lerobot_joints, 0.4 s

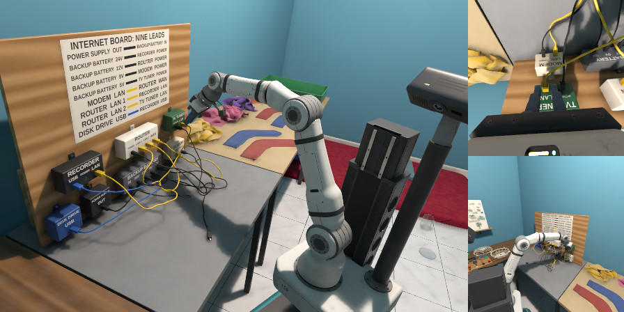R joints 86 22 74 16 53 -28, 159 -671 963, 25 -50 -83, 90 44 1, 21. Torso joints 225. Base. Camera 833 341 1457, -61 -64 -47, -76 64 10
{"j1.pos": 85.6, "j2.pos": 22.5, "j3.pos": 73.8, "j4.pos": 15.6, "j5.pos": 52.5, "j6.pos": -27.6, "grip.pos": 19, "t1.pos": 225.3, "forward.pos": 0.0, "left.pos": 0.0, "turn_left.pos": 0.0}

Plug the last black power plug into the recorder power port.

{"j1.pos": 86.9, "j2.pos": 13.9, "j3.pos": 84.7, "j4.pos": 26.9, "j5.pos": 58.1, "j6.pos": -51.6, "grip.pos": 19, "t1.pos": 225.2, "forward.pos": 0.0, "left.pos": 0.0, "turn_left.pos": 0.0}
